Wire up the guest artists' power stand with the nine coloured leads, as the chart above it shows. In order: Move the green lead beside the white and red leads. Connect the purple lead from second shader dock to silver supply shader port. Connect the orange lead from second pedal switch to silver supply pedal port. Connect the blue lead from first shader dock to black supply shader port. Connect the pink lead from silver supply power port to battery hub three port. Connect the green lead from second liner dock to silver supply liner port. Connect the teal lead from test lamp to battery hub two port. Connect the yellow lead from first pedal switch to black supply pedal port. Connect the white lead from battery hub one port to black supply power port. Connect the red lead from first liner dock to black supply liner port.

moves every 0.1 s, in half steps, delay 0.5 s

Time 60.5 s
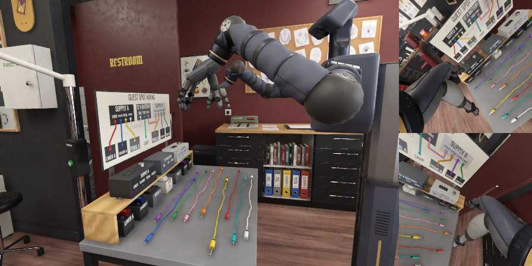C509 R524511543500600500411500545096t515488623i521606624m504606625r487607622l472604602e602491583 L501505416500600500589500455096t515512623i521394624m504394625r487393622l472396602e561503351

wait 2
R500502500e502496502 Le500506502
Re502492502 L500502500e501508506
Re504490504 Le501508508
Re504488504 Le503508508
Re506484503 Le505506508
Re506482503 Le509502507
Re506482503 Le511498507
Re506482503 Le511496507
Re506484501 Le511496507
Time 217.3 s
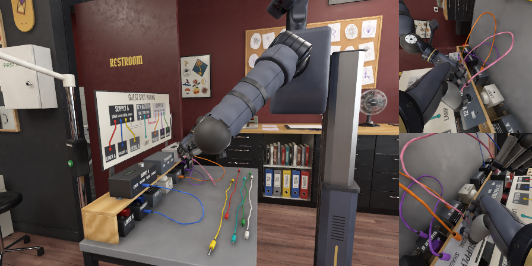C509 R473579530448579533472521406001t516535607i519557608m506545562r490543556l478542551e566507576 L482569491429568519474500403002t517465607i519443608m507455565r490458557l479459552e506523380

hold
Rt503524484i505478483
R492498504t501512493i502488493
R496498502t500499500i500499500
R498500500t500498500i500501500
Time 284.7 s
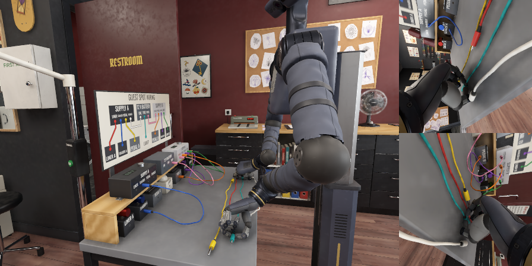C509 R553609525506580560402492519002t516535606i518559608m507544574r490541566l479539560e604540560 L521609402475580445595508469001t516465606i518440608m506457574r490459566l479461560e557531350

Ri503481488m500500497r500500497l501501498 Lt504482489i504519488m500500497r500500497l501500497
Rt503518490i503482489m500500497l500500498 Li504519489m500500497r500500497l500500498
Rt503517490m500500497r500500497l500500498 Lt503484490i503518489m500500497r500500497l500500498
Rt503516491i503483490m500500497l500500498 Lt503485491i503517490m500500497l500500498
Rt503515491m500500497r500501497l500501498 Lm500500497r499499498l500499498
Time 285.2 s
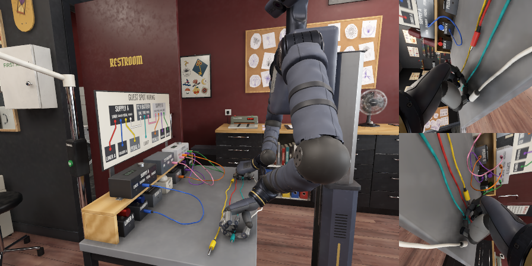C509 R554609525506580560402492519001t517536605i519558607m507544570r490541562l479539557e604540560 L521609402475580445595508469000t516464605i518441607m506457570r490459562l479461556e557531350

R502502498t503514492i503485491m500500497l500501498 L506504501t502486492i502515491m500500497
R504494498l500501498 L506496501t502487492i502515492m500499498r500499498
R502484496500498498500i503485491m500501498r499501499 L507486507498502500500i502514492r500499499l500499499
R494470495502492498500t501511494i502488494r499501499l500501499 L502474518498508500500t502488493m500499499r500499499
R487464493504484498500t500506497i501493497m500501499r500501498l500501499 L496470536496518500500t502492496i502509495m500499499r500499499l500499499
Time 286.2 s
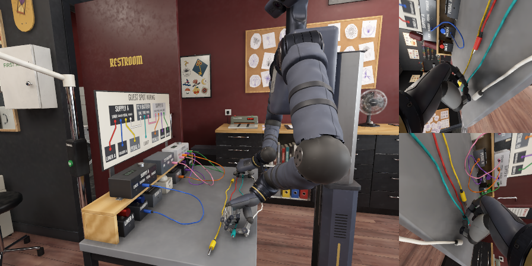C509 R553604524503579562401493513001t517535606i518558608m507545563r490542556l478542551e604539561 L522605406472579445592506463001t517465606i518442608m507455563r490458556l478459551e556531350

R468464495506466497500t501505498 L483476569494538501500t501494497i501506497
R466464494506466497500 L480478570492536501500t501493496i501507496
R464466496506468497500 L480478570492536501500t501491495i501508495
R464466496506468497500 L480478570492538501500t501494497i501505497e461502524
R466466494506468499500t500506498i501494498 L480480570494538501500e457500526
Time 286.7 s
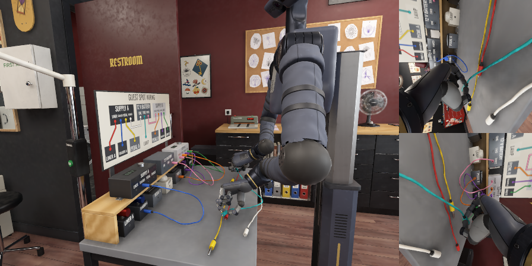C509 R543594522487575565401497484002t517535606i518558608m507545562r490543556l478542551e598534568 L516598425454575452575504434002t517465606i518442608m507455562r490457556l478458551e550534356

R466466496506468499500i501494497 L480484570494536499500
R464466496506468497500t501508496i502492496 L480488572492536499500i501506497
R464466498506466497500t501506497i501494497e477458530 L480490572492538501500t501492496i501507496
R464466498506466497500t501507497i501493496 L480492572494538501500t501491495i502509496
R464468498506468497500 L480492572494536499500t501490494i502510495
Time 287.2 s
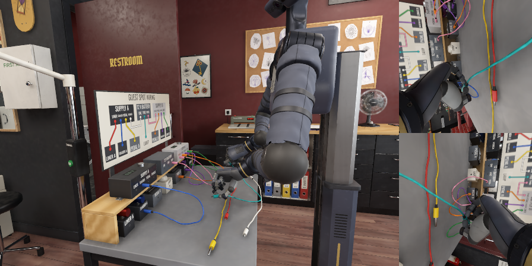C509 R533585521469571563411501455002t517535606i518558608m507545562r490543556l478542551e593527575 L511592444439571465549499413002t517465606i518442608m507455562r490457556l478458551e541535363

R464468498506468497500 L480492572492536499500t501488494i502511494
R462468500506466497500t501508496 L480490572492538501500e445484542
R462468500506466497500t501509496i502492495 L476492570494538501500t502487493i503512493
R462468500506468497500t501510495i502491494 L471496565494536499500
R460472500506468497500t501511495i502490494 L464502556494534499500t502489494i500511494
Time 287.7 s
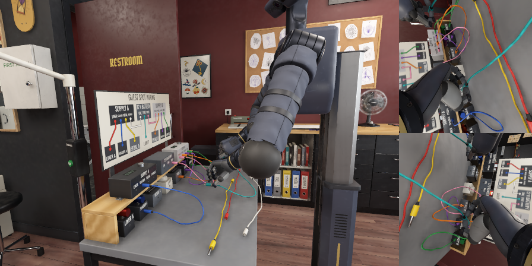C509 R523576519453569556428507431002t517535606i518557608m507545562r490543556l478542551e588517583 L505589464429568482517492402001t517465606i519442608m507455562r490457556l478458551e530535372

R457484503506468497500t501510495 L449510543494530499500t503491496i494509495
R455494507504468496500 L436516529496522500500i494508495
R453500511504472496500 L431520525t504492496
R451504511504478498500 L429522522500504498500t503493496i499509494
R451506511502488498500t501509496i501491495 L427522522t502493497i501508496
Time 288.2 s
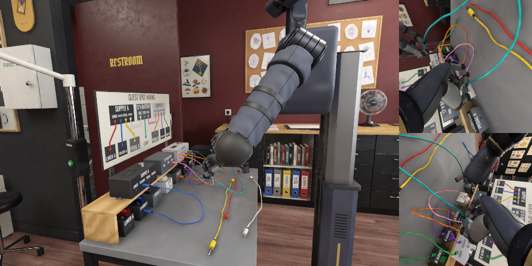C509 R511567519439567542456515412002t517535606i519557608m507545562r490543556l478542551e583505588 L496588484426567503481484403000t515463605i525444608m507455562r490457556l478458551e517530383

R451506511t501506497i501494496 L429522521e478486538
R453506509500498500500t501504498i501495497e467490492 L438520519e480486536
R463506508 L448514514
R475504505 L465508510t501494497i500506497
R488502503 L481502506t500496498i499504498m500500501
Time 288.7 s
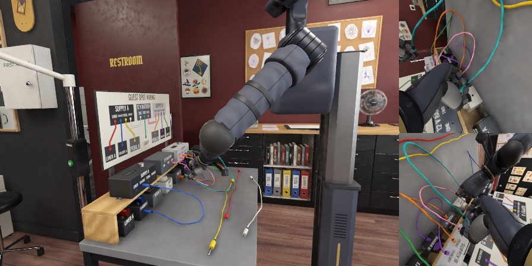C509 R499568521433567533473519406002t516535606i518557608m507545562r490543556l478542551e577498589 L479593490426567508474483405001t517465607i518443608m507455562r490457556l478458551e509525391

R496500502 L492500503t500497498m500501502r500500502l501501502
Lt501496498m500501503
R500500500 Lt501495498
Lt501494497i501505497m500500501
Li501506497m500499499
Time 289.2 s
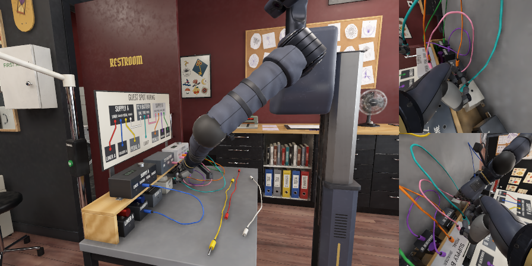C509 R491569523433567532474519405002t517535606i518557608m507545562r490543556l478542551e571497588 L468597494427567508474483405001t517465607i519443609m507455563r490457556l478458551e505522398

Lt501493496m500499498r500500499l500499499
Lt501492496i502507496
Lr499499498
L500500498t501493497i501506496m500500499l500500499
Lt500495498i500505497
Lt500496498i500504498m500500501r500501501l500500501
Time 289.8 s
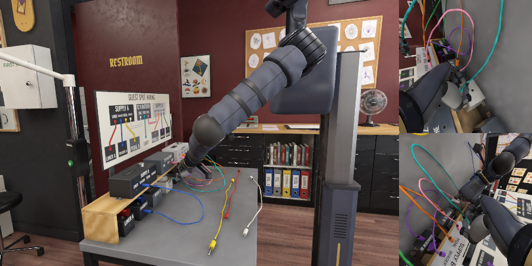C509 R491569523433567532474519405002t517535606i518557608m507545562r490543556l478542551e571497588 L467597494426567508474483405001t517465607i518443609m507455565r490457558l479459552e505522398

Lm500501502r500501502l501501502
Lm500501502
hold
L498504500498498496500
L498508500497498492500
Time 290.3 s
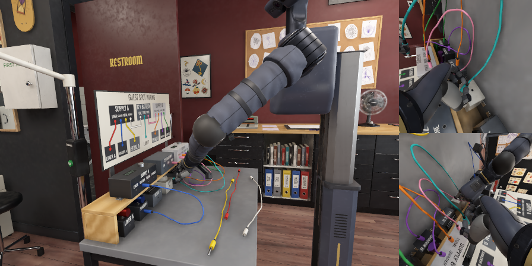C509 R491569523433567532474519405002t517535606i518557608m507545562r490543556l478542551e571497588 L467597494426567508474483405001t517465607i519443608m507455563r489457556l478458551e505522397

L498514498496498485500
L498520498494496479500
L496522500494496477500t501495498m500500501
L496524498494496477500
L498522498494496477500
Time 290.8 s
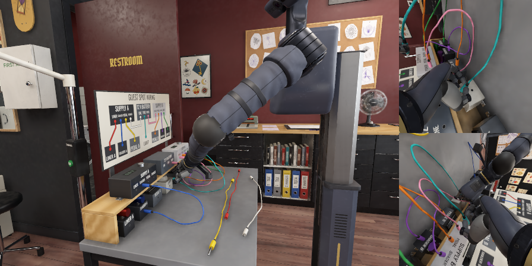C509 R491569523433567532474519405002t517535606i518557608m507545562r490543556l478542551e571497588 L467597494428569507474483405001t517465607i519443609m507456565r490458558l479459553e504521399

L496518498494496481500
L492510499495498487500
L490504501
L492498503500500498500
L492498501
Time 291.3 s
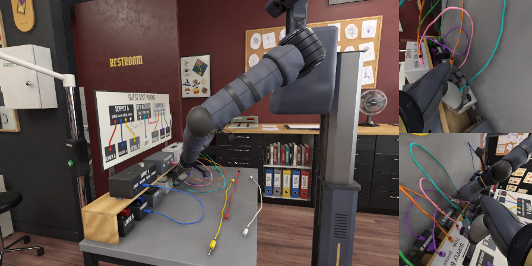C509 R491569523433567532474519405002t517535606i518557608m507545562r490543556l478542551e571497588 L467603493441581502474483405001t517465607i519443609m507456566r490458558l479459553e499514406

hold
hold
Li501506497m500500499
Lt500494497r500500499l500499499
Lt500492496i501508496m500499498
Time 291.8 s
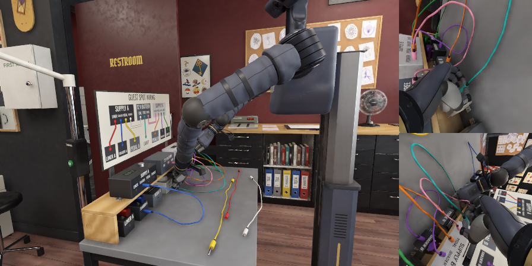C509 R491569523433567532474519405002t517535606i518557608m507545562r490543556l478542551e571497588 L465605493448585499474483405001t518465607i519443609m507456566r490458558l479459553e497510411

Lt501485492i502514492m500499500
Lt503478486i505520485l501500500
Lt503475483i505523482m500500499
Rt499505498 Lr500499499l500500499
L498498502501500506500t504474482
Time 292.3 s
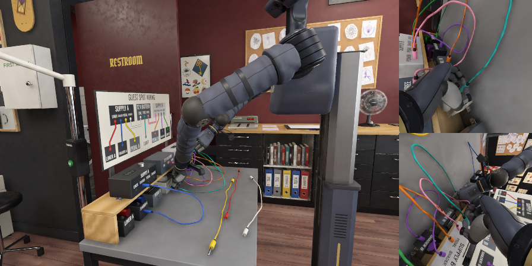C509 R491569523433567532474519405002t517535606i518557608m507545562r490543556l478542551e571497588 L465605493448585499474483405001t518465607i519443608m507456565r490458558l478459552e497510411

L498494502504500515500
L492492499504500517500m500500499
L486490498505498513500t503475482r500500499
L484490500503498508500t503474481i506524481
L484494498499500506500
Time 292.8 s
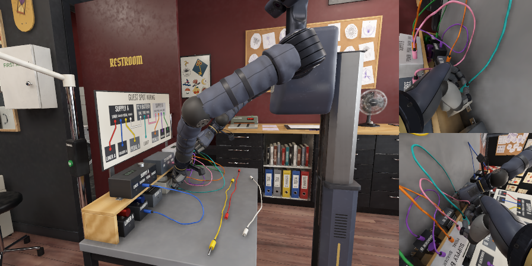C509 R491569523433567532474519405002t516535606i518557608m507545562r490543556l478542551e571497588 L465605493447585500474483405001t518465607i519444609m507455563r490457556l478458551e497511410

L486496498489500507500
L484496496477498508500
L484496496471498509500
L484496496471498509500
L487496495489498505500
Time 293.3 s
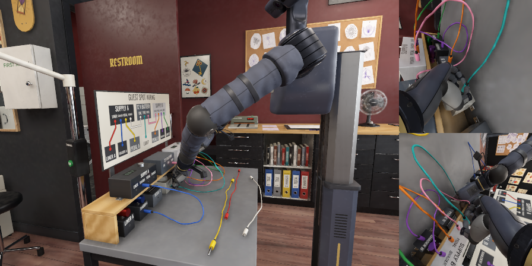C509 R491569523433567532474519405002t516535606i518557608m507545562r490543556l478542551e571497588 L464604494440580502475484405000t520464607i518443609m507455562r490457556l478458551e500516406

L485494494514498498500
R498500496 L485496492529498493500
L485496492533498493500
L485496494512500499500
L484496496485500506500e490482521
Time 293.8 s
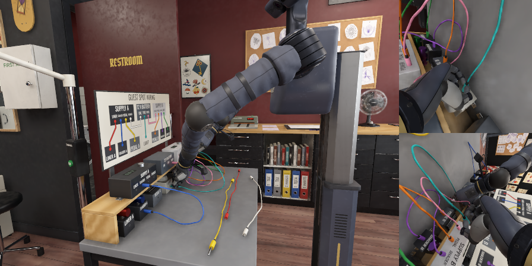C509 R491569523433567532474519405002t515535606i518557608m507545562r490543556l478542551e571497588 L464604494435575488476465409000t521464607i518443609m507455562r490457556l478458551e499513414

L484496498471498511500e485472545
L484498496468498513500
L485496494487500509500
L485496492514500502500
R498500498 L483496492531498495500
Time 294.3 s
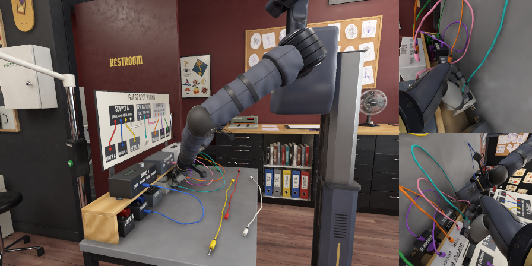C509 R491569522433567532474519405002t515535606i518557608m507545562r490543556l478542551e571497588 L464604494438579500475480405000t521464607i518443609m507455562r490457556l478458551e499515409

L483494492533498495500
L483496494512500503500
L482498496487500511500
Rt502504498 L480498498472500515500
L480498496468500515500
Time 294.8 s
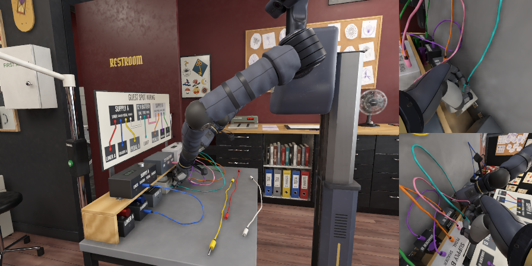C509 R491569523433567532474519405002t515535606i518557608m507545562r490543556l478542551e571497588 L464604494435576495475472407000t522464607i518443609m507455562r490457556l478458551e500515410

L478496496477498512500
L479496494
L479494494496498504500
hold
hold
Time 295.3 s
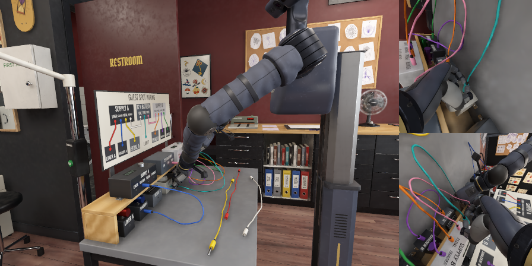C509 R491569523433567532474519405002t516535606i518557608m507545562r490543556l478542551e571497588 L463604495431573494475469408000t523464607i518443608m507455562r490457556l478458551e500515413

L479494490
L477492485502498502500
L477492485512498499500
L477494487523498496500
L479496490529498495500
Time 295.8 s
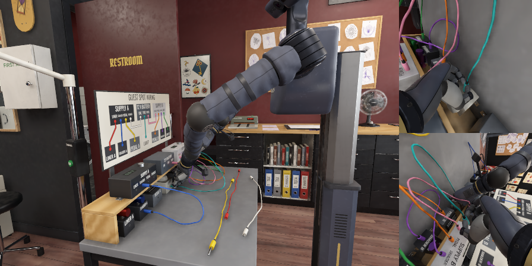C509 R491569523433567532474519405002t517534606i518557608m507545562r490543556l478542551e571497588 L463604495429570488476461411000t523463607i518443608m507455562r490457556l478458551e500514415

L479496490526498497500
L479496490506498503500e499498492
L479498492481498510500
L479500494468498513500t498477483
L477500491468498513500
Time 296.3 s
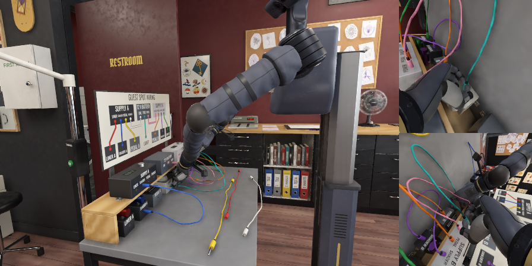C509 R491569523433567532474519405002t517534606i518557608m507545562r490543556l478542551e571497588 L463603494431573496475472407000t523462607i518442609m507455562r490457556l478458551e500517408

L477498489493498507500
L477496489518498500500
L475494489531498495500
L475494489533498495500
L475496489520498500500
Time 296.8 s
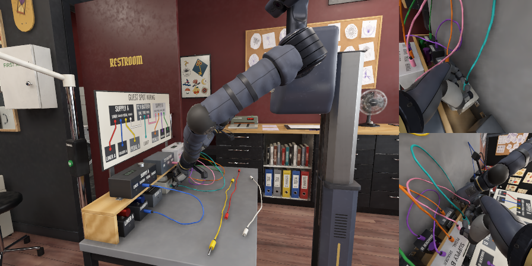C509 R491569523433567532474519405002t517534606i518557608m507545562r490543556l478542551e571497588 L463603494429570492476465409000t524462607i518442609m507455562r490457556l478458551e499514413

L477496491508498503500
hold
hold
L477498489
L475498487498498502500
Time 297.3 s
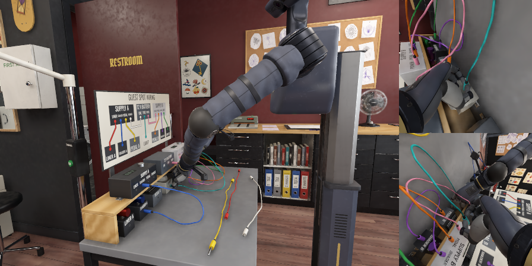C509 R491569523433567532474519405002t517534606i518557608m507545562r490543556l478542551e571497588 L463603494431572505475482405000t524462606i518441609m507455562r490457556l478458551e503520404

L475498489487498505500
L475498489475496509500
L475500491469496511500
L475500491471498511500e481470544
R496500498 L473498487493498505500e491488507
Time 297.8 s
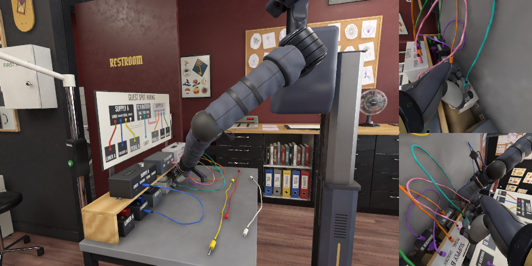C509 R491569523433567532474519405002t517534606i518557608m507545562r490543556l478542551e571497588 L463603494430571507474484405000t524462606i518441609m507455562r490457556l478458551e503520404

L473496487518496498500e505510468
R496500498 L473496487531496495500e515524451
L473496487531498495500e519526456
L473498489508498503500e503504488
L473498491481498510500e485478525
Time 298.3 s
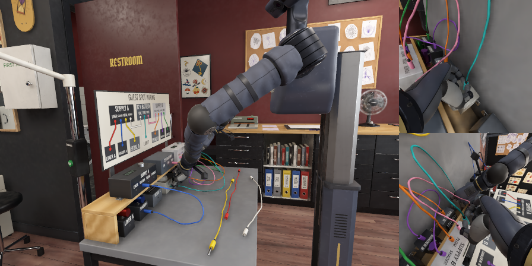C509 R491569523433567532474519405002t517534606i518557608m507545562r490543556l478542551e571497588 L462603494426567494475464410000t524462606i518441609m507455562r490457556l478458551e500515411

L473498493466498514500e479468546
L473498493466496514500e483470548
L473498491479496510500e488480533
hold
hold
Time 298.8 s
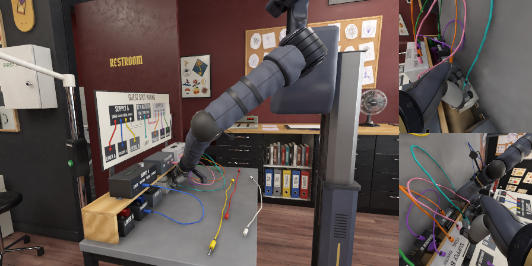C509 R491569523433567532474519405002t517534606i518557608m507545562r490543556l478542551e571497588 L462603494428569503474477406000t524461606i518441609m507455562r490457556l478458551e502518406

L471496487
L471496485
L469496485510496499500
L469496485523496496500
L471496485529496495500
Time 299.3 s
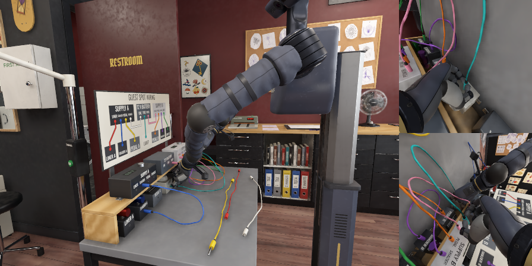C509 R491569523433567532474519405002t517534606i518557608m507545562r490543556l478542551e571497588 L462603494424565493476462411000t524461606i518441608m507455562r490457556l478458551e500515413

Rt499505498 L475496485526498497500
L475496487504498502500
L475496489481496508500
L475498491467496510500
L475498491469496511500
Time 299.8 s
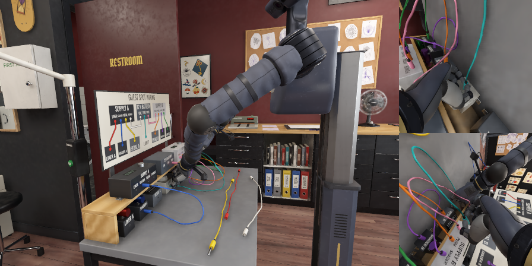C509 R491569523433567532474519405002t517534606i518557608m507545562r490543556l478542551e571497588 L462603494426567500475472407000t524461606i518441609m507455562r490457556l478458551e501518407

L473496489491496505500
L473496487518496498500
L471496487531496493500
L471496487531496493500
L471496487520496498500
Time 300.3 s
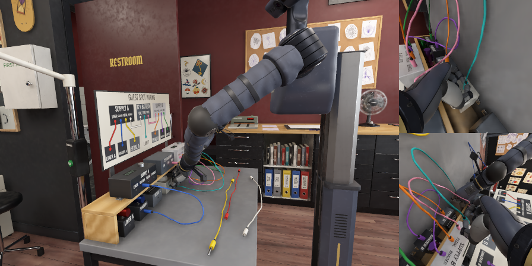C509 R491569523433567532474519405002t515535606i518557608m507545562r490543556l478542551e571497588 L461603494424565496475465410000t524461606i518440608m507455562r490457556l478458551e500515412

hold
hold
hold
L477498491t499482488i505522487
L483498494t499494497i501508497
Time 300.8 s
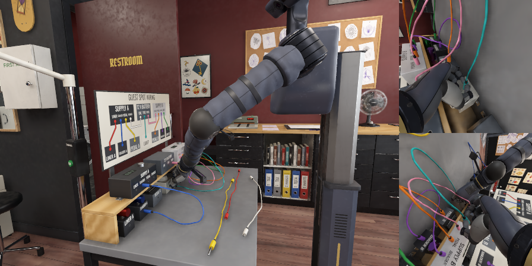C509 R491569523433567532474519405002t515535606i518557608m507545562r490543556l478542551e571497588 L461603494428569507474482405000t523461606i518440609m507455562r490457556l478458551e503521403

L490498495t500501500i500499500
L496500498t500502500i500498500
L500502500t500504500i500497500e498498504
L504500502t500504501i500497500
Rt502504498 L508494501t500503500
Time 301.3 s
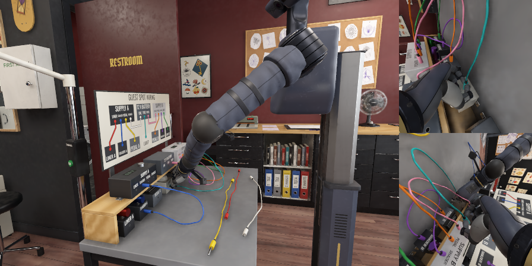C509 R491569523433567532474519405002t515535606i518557608m507545562r490543556l478542551e571497588 L461603494427568508474484405000t523461606i518440609m507455562r490457556l478458551e504521403

L516488500t498503500i500500499m500501504r500501502l500501501
L527478493t496502499m500502507r500502506l501502505
L543474489t496502500m500501508r500500505l500501504
L565474479t497501500i500501500m500500506r500501503l501501503
R498500496t500505498 L583478473t498501500m500499504r500500502l500500502
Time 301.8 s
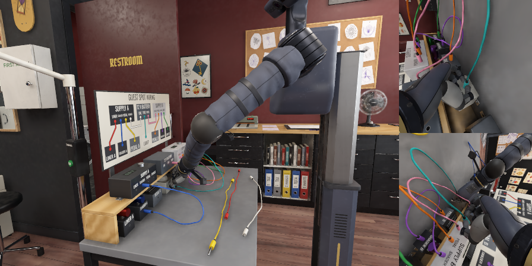C509 R490569523433567532474519405002t515535606i518557608m507545562r490543556l478542551e571497588 L461603494427568507476483404005t523466607i518436609m507455562r490457556l478458551e504521403

R492500479 L586474467m500500503r500500502
R480500458 L586468465500498500500r500500502l500500502e515504451
R467500432 L580464464502492500500r500500502
R457502415 L575466462506484501500r500500502l501500502
R454502406 L556472450510476501500
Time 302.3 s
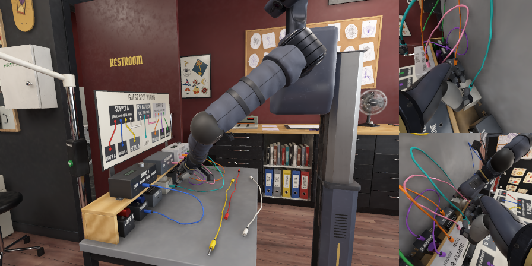C509 R490569523433567532474519405002t517534606i518557608m507545562r490543556l478542551e571497588 L475597490427568507476483404007t519468606i518437608m507457572r490459562l478461556e505521393

R455502411i501494497 L535478435512470501500r500501501
R456502427t501507497i501493496e440514443 L511488421512466501500r500501501l500500501e543508438
R455504449t501508497e451504452 L492498411512466501500e539498434
R455506471t502509496i502491495 L482502408512466503500e539492434
R458508483t502508497i502492496 L482502408512466501500e541488436
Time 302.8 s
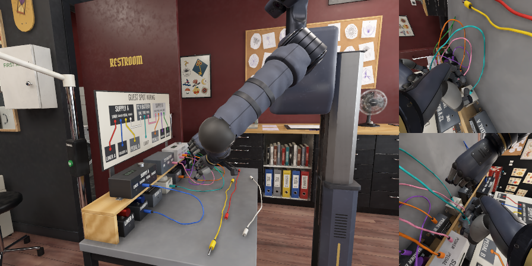C509 R481570505433567532474519405002t516535606i518557608m507545562r490543556l478542551e556504577 L495588479426567502486487402007t518469606i518437608m507457574r490459565l479460559e513526380

R469506493t501504498i501495497 L482500408512466501500e539484440
R480504496 L484500410512468503500e534480445
R490502497 L486500426510474503500
L489500449506482501500
L495500473502490500500
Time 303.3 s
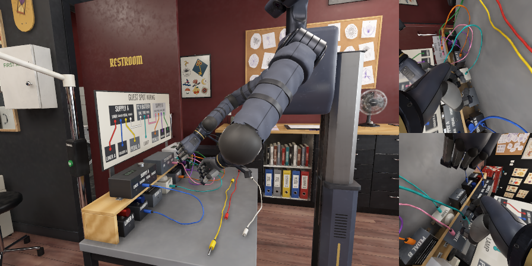C509 R470571493433567532474520406002t516535606i519557608m507545562r490543556l478542551e543506565 L495586458427567489514498401007t518469606i518437608m507457574r490460566l478461560e524525362

hold
hold
hold
hold
R500502500498500496500
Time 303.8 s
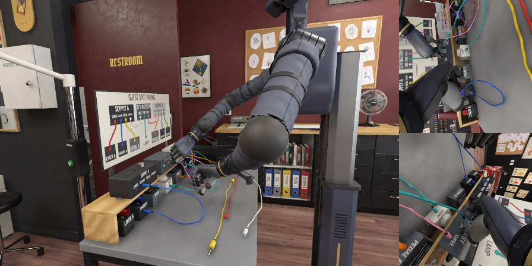C509 R467572491433567532474519405002t516534606i518557608m507545562r490543556l478542551e542506563 L491586438430568478536507407007t518469606i518437608m507457574r490460566l478461560e530521353

R500508502497502492500
R498512504496504485500
R498516504494504481500
R498518504494504479500t501505498
R500522502494504479500
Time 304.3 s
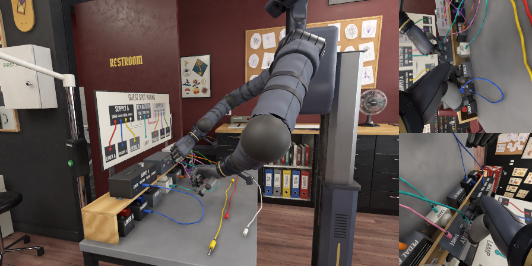C509 R467572491434568532474519405002t516534606i518557608m507545562r490543556l478542551e542506563 L491586438430568477536507407007t518469606i518437608m507457574r490460566l478461560e530521353

R498518502496504481500
R498512504496504485500
R494504503497502492500
R492502503
R492500503500500498500
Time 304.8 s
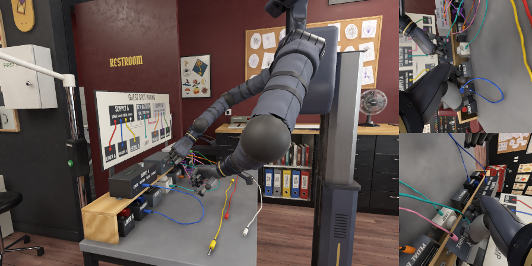C509 R467577492447579530474519405002t516534606i518557608m507545562r490543556l478542551e538502561 L491586438430568477536506407007t518469606i518437608m507457574r490460566l478461560e530521353

R492500503
hold
hold
Rt500507497i501494497
Rt500508496i501493496
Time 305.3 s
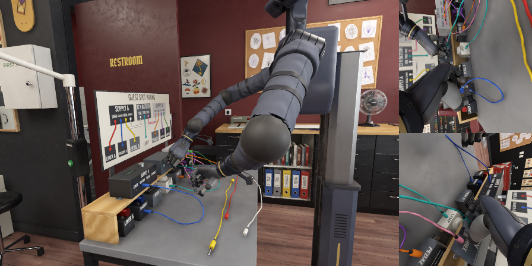C509 R465579493453583530474519405002t516534606i518557608m507545562r490543556l478542551e535499559 L491586438430568477536507407007t518469606i518437608m507457574r490460566l478461560e530521353

Rt501511494i502490494m500500501l500500501
Rt502518489i503484489r500500501
R498500502500500502500t503524484i505479484
R500500500503500508500i505478484
R498500500504500515500t503525484i504478483r500500499
